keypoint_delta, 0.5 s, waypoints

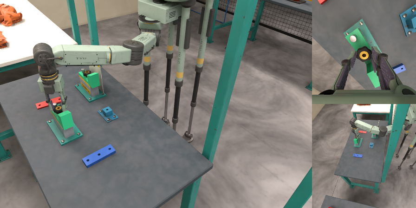R -397 693 816, 0 100 0, 100 0 8, 40. Base. Camera 1632, 2 63 77, 100 -3 0

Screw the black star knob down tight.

R500499501519501528481501467 B500500500
